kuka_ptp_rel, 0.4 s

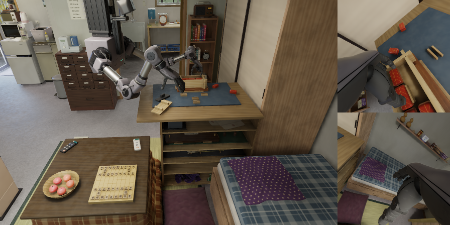R joints 58 26 95 27 -115 2, 592 -425 391, 0 0 -100, 100 0 0, 96, tips 15 -12 123, 26 105 124, 5 106 125, -16 106 122, -40 102 103. L joints 50 15 62 4 -89 9, 656 425 160, -22 -4 -97, -92 -31 22, 51, tips 15 -1 124, 25 -91 126, 5 -43 74, -11 -40 66, -27 -37 59. Torso joints 782. Base. Camera 803 -1512 914, -18 83 -52, 98 21 -1

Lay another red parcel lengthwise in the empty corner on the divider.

R: PTP_REL {A1 -0.05, A2 0.05, A3 0.07, A4 0.05, A5 -0.03, A6 0.03}
L: PTP_REL {A1 -0.11, A2 0.00, A3 0.14, A4 0.02, A5 -0.06, A6 0.03}
L: GRIP(50.7)
SET_base({forward 6.2, left 115.7, turn_left -13.36})
